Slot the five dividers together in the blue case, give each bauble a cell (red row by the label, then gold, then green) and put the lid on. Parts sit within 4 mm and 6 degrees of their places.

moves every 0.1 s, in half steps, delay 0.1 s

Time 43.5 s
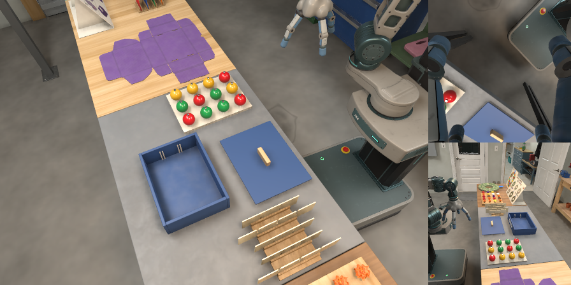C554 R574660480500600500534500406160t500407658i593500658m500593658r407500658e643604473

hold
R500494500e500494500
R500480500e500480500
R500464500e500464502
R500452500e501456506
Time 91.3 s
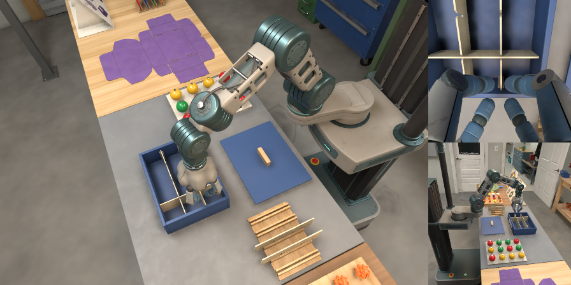C554 R480696352498600499592501461026t500477658i523500658m500522657r477500657e531601393

R601500448
R601500448500498496500
R601500448
R601500448
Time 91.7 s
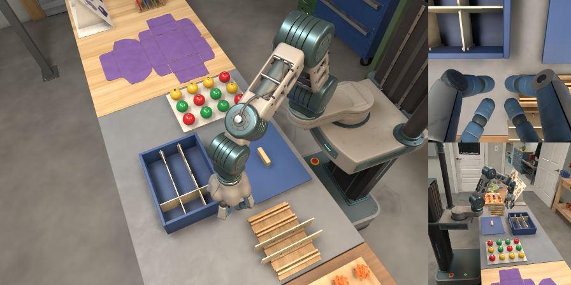C554 R501696340499600499592500462026t500477658i523500658m500523657r477500657e542596389

R601500448
R599502448
R599504448
R599508449502498498500
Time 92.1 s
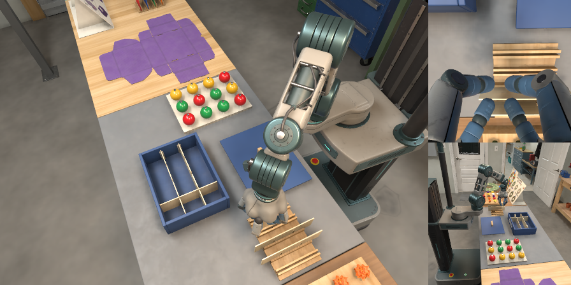C554 R522696329500600499592500462026t500477658i523500658m500523657r477500657e551594385

R584508458
R562506467
R534504482
R513502493
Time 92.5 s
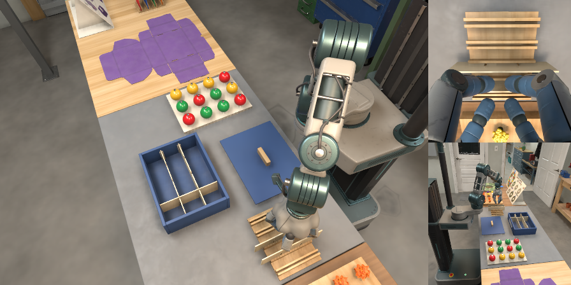C554 R538697320500600500593500463026t500477658i523500658m500523658r477500657e558594379

hold
hold
hold
R494516513
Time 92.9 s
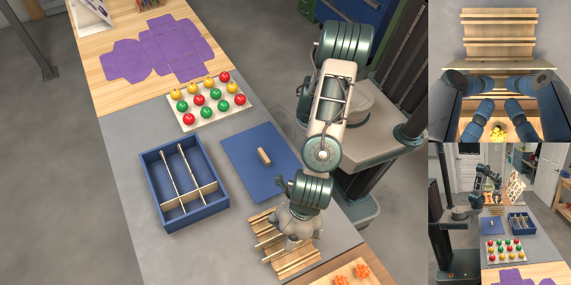C554 R539698320500600500593500463026t500477658i523500658m500523658r477500657e558594378

R489534525
R489552525
R494560515
R497554506
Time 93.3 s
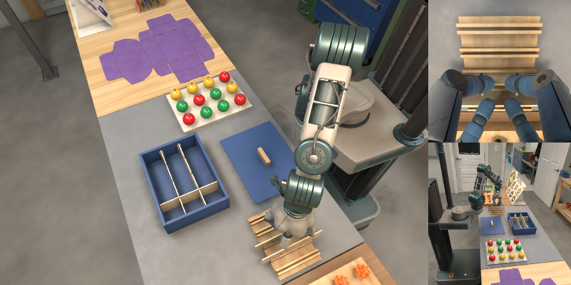C554 R537706324500600500593500463026t500477658i523500658m500523658r477500657e556595377

R500540502
R500520502
hold
hold
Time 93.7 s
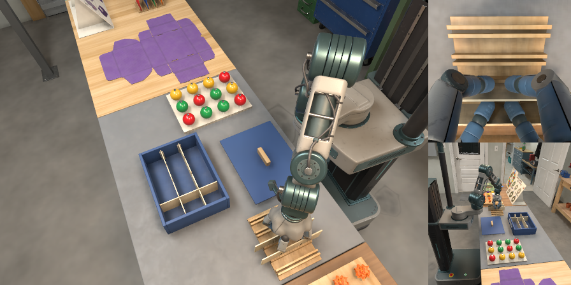C554 R537713325500600500593500463026t500477658i523500658m500523658r477500657e554597373

R500500500
Rt500505500i494500500m500495500r504500500
hold
Rt500506500i494500500m500495500r504500500
Rt500506500i494500500m500495500r505500500
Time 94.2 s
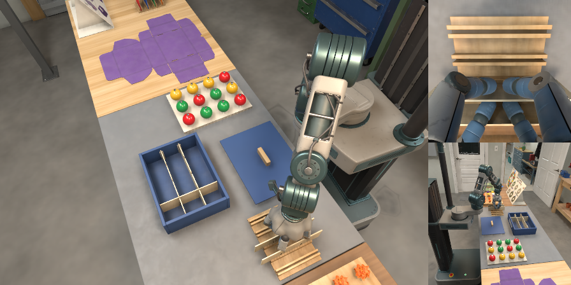C554 R537713325500600500593500463018t500482658i518500658m500519658r480500657e554597373

Rt500506500i494500500m500495500
Rt500506500i494500500m500495500r505500500
Rt500506500i494500500m500497500r505500500
Rt500502499i497500499m500498499r501500500
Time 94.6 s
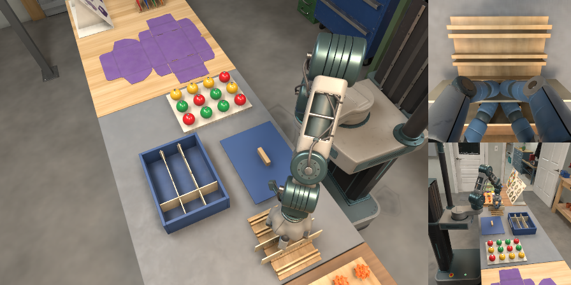C554 R537713325500600500593500463008t500488658i513500659m500515658r484500658e554597373

Rt500507496i489500494m500489494r509500495
Rt500513492i481500488m500480488r518500489
Rt500517489i476500483m500475484r523500485
Rt500516490i477500484m500476485
